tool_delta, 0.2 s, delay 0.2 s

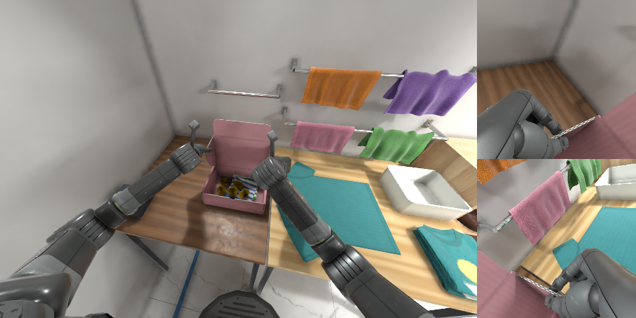R 129 455 478, -27 58 77, 96 19 19, 0, tips 16 39 125, 17 53 126, 7 45 63, -11 43 56, -22 42 51. L -131 453 539, 54 58 61, 81 -19 -55, 0, tips 17 -38 125, 17 -51 125, 6 -45 63, -10 -43 56, -22 -41 51. Base. Head 8 42. Camera 1425, 0 69 73, 100 0 0

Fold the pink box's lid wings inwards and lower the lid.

R499487506491504512501t502511496i502486495m500500500r500500500l500500500 L500511505509505488500t504487496i501510496m500500500r500500500l500500500 B500500500
